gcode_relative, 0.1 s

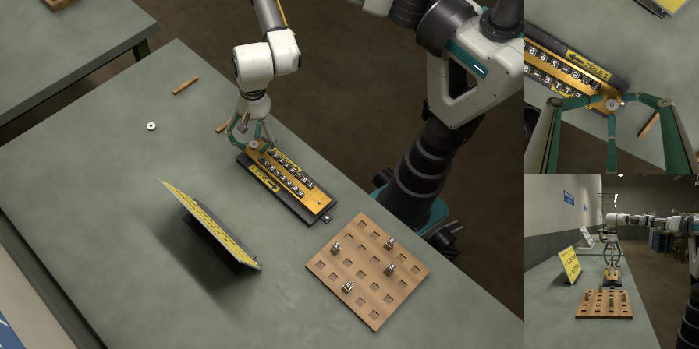R 490 -225 55, 0 0 -100, 18 -98 0, 41, tips 0 -27 199, 24 14 199, -23 14 199. Base. Camera 878 383 1090, -29 -43 -85, -83 56 0

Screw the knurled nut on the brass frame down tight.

G91 G1 X0.0 Y-0.1 Z6.6 A0.0 B0.0 C0.0 S14.6
M100 (thumb) 0.0 2.2 -0.3
M100 (index) -2.2 -1.8 -0.3
M100 (middle) 3.6 -2.0 -0.3
